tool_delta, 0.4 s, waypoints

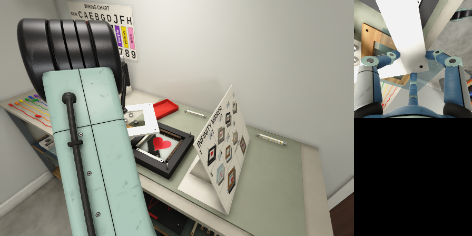R -270 478 504, 4 100 1, -51 3 -86, 59, tips 0 -39 146, 32 19 146, -31 19 146. Base. Camera 1445, 2 61 79, 100 -3 0

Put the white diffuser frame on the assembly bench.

R463521510502501452485t500537483i459474474m543474472
